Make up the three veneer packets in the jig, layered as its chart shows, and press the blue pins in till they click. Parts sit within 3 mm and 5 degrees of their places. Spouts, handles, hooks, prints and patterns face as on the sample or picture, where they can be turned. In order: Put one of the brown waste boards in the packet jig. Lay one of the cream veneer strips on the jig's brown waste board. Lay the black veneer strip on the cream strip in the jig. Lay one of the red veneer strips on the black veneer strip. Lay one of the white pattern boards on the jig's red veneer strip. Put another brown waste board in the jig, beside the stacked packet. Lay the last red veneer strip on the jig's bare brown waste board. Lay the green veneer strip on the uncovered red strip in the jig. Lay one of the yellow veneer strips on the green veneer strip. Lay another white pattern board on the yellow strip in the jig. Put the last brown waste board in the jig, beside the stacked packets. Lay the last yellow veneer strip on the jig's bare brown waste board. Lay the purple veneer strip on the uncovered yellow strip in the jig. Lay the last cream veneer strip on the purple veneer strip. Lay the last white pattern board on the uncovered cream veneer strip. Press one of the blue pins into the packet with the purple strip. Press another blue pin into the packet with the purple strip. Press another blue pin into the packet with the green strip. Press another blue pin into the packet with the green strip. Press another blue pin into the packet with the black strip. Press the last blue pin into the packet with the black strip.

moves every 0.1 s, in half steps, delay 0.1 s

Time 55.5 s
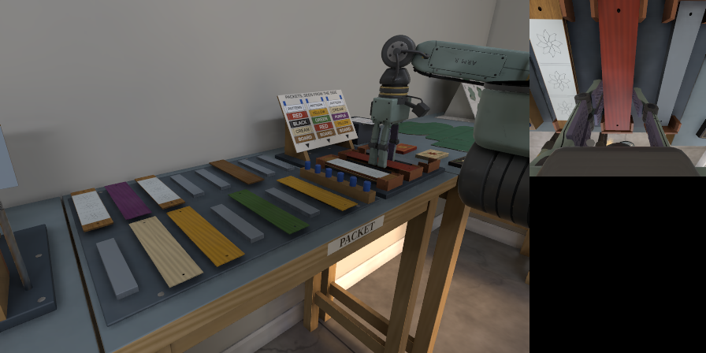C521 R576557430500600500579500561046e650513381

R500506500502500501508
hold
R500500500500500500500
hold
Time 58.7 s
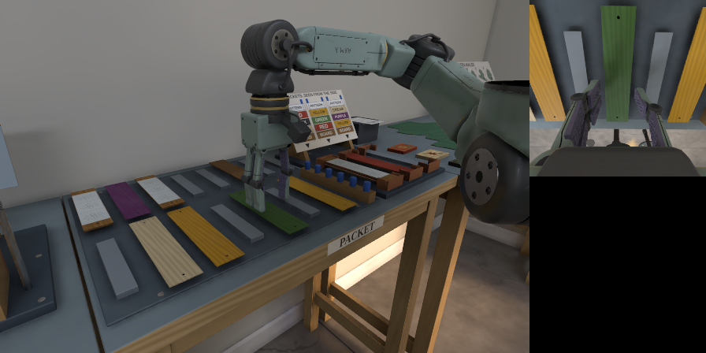C521 R502557372500600500579500561054e582502415

R500518500500500500486
hold
R499502502
hold
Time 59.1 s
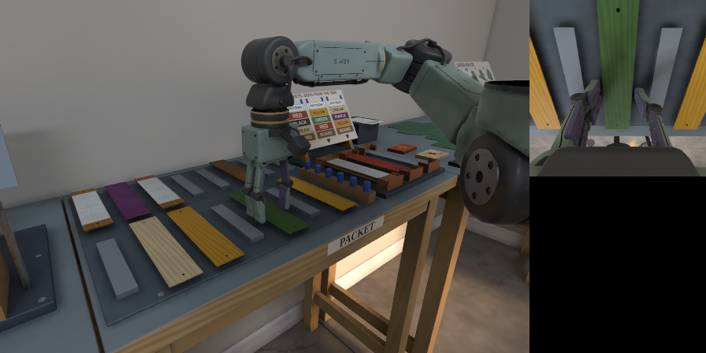C521 R502561372500600500580500560054e581504415

R499500502
hold
hold
hold
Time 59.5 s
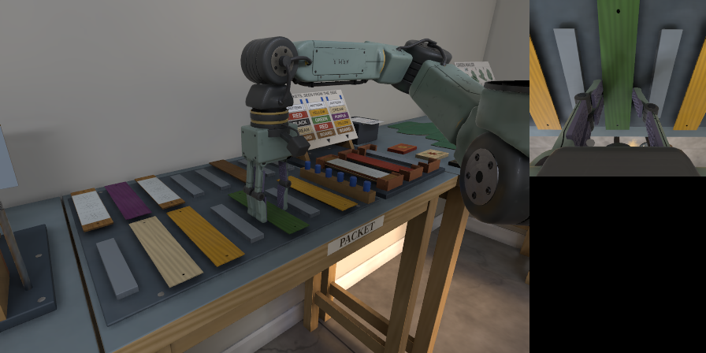C521 R502561372500600500580500560046e581504415

R500500500500500500494
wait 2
R502484501
R506468505
R526456522
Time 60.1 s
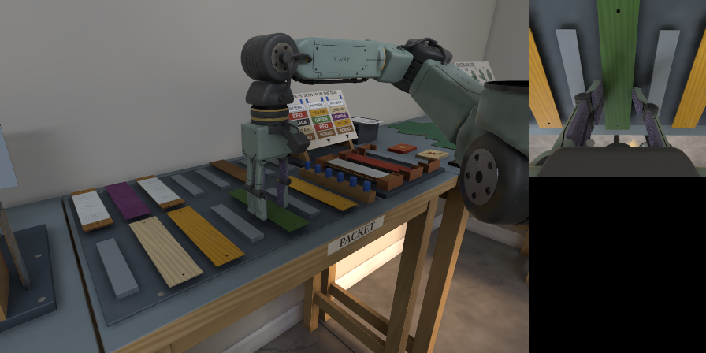C521 R503558372500600500580500561045e582503415

R549450541
R572458557
R583474563
R586486568
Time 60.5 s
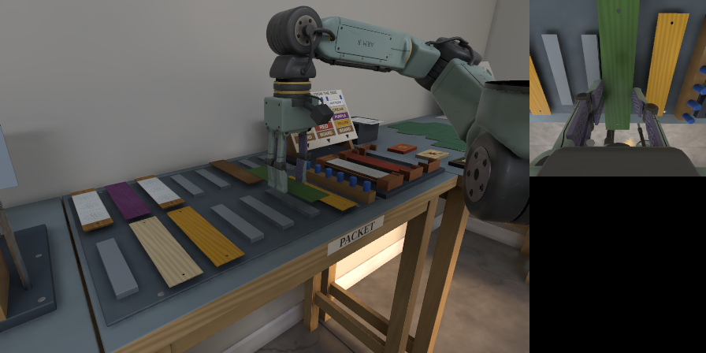C521 R514550381499600500580501560045e595504414

R589492571e610510464
R592498574e613500451
R592500571e607490440
R589502571e595496438
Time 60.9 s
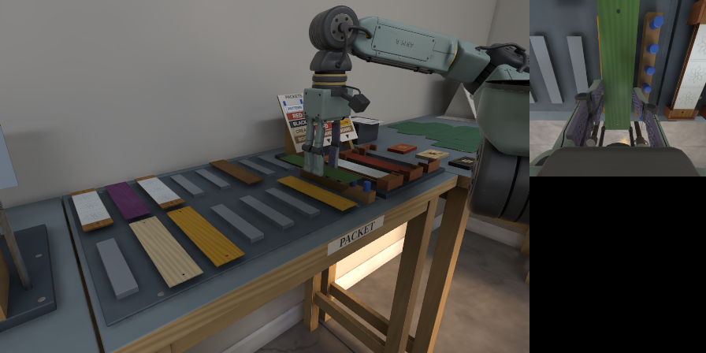C521 R533549396499600500580501560045e618507407

R589500571e586490434
R591500572e573492436
R588500570e562506447
R588504570e551522457
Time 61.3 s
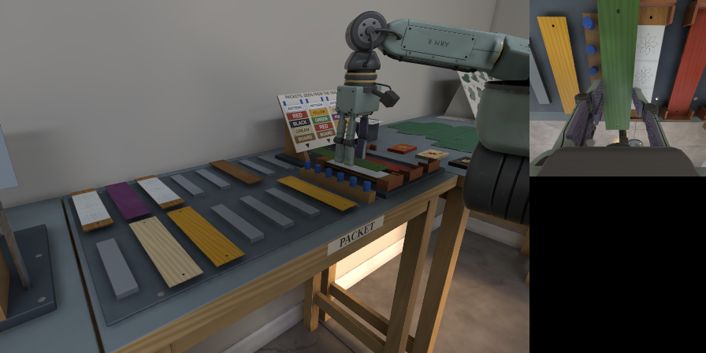C521 R552549411500600500580501560045e637506393

R589506571e547510453
R585508567e537492452
R575512560e528496463
R554518542
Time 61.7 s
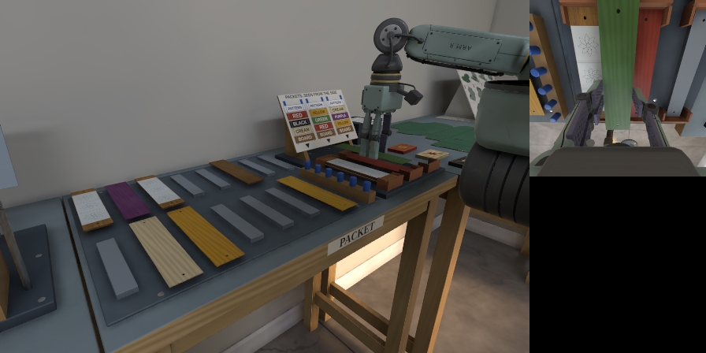C521 R570550425500600499580501560045e646508383

R532518527
R512512510
hold
hold
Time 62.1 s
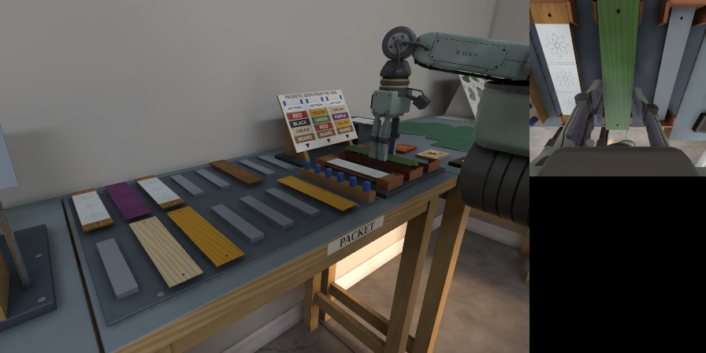C521 R576553430500600500580500560045e649511381

hold
hold
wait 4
R500512500
R500524500
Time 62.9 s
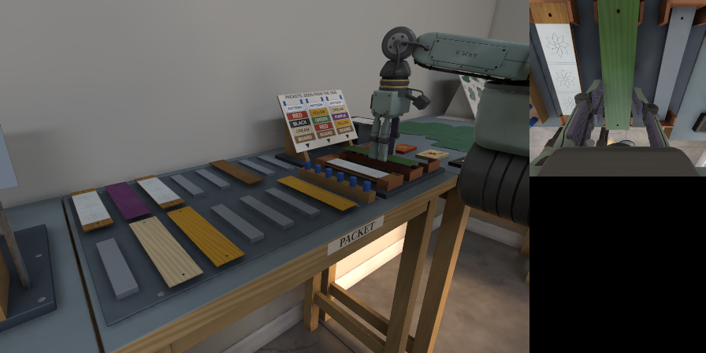C521 R576554430500600500580500560045e649511381

R500524500
R500518500500500500510
R500510500500500500508
hold
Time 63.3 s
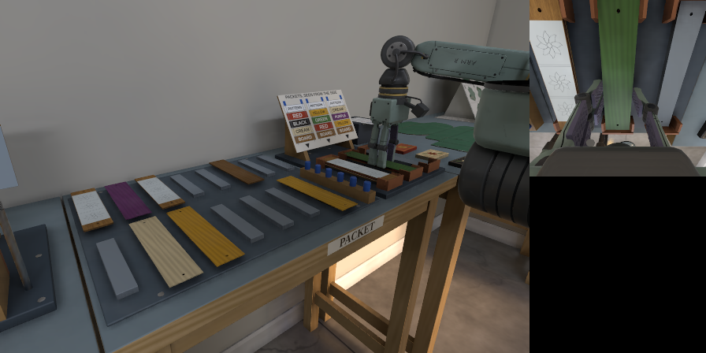C521 R576558430500600500580500560050e650513381

hold
hold
hold
R498488499
R494474495
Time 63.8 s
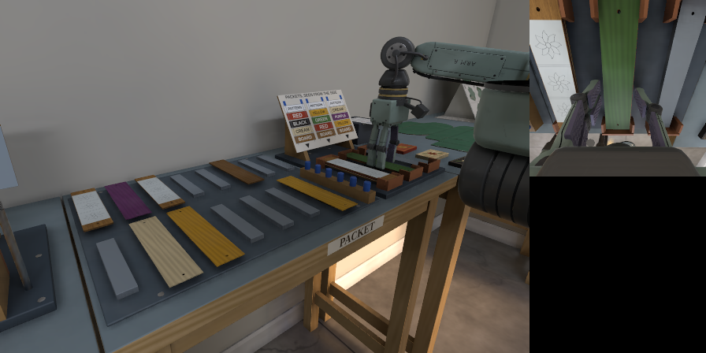C521 R576557430500600500580500560054e650513381

R474464481
R452464463
R434472448
R426482439e469464521
